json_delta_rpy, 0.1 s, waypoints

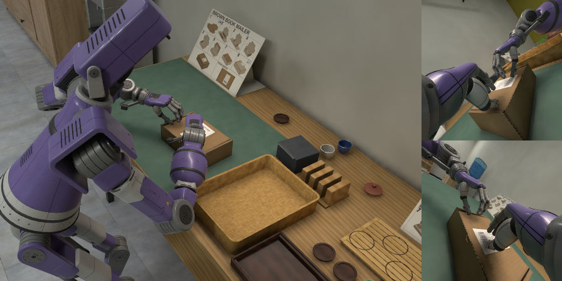R 420 217 900, 15 48 -86, 25 83 51, 19, tips 12 27 125, 21 60 126, 4 61 125, -12 61 121. L 376 313 899, 51 -34 -79, -66 43 -62, 22, tips 15 -29 124, 21 -66 125, 4 -67 126, -12 -67 121. Base. Camera 69 -1093 1894, 25 76 -60, 96 -28 4

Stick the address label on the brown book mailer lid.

{"right": {"position": {"x": -6.1, "y": 34.5, "z": -5.0}, "rotation": {"roll": -0.4, "pitch": 0.5, "yaw": -0.6}, "grip": 0.23, "thumb": {"thumb_x": 4.2, "thumb_y": -2.7, "thumb_z": 1.0}, "index": {"index_x": 0.0, "index_y": 0.3, "index_z": -0.2}, "middle": {"middle_x": 0.0, "middle_y": 0.6, "middle_z": -0.1}, "ring": {"ring_x": 0.0, "ring_y": 0.7, "ring_z": 0.0}}, "left": {"position": {"x": 0.2, "y": 0.4, "z": -2.6}, "grip": 0.32, "thumb": {"thumb_x": -0.8, "thumb_y": 8.3, "thumb_z": 1.7}, "index": {"index_x": 0.0, "index_y": -0.1, "index_z": 0.0}, "middle": {"middle_x": 0.0, "middle_y": -0.3, "middle_z": 0.0}}, "base": {"forward": -0.2, "left": 0.4, "turn_left": 0.0}}
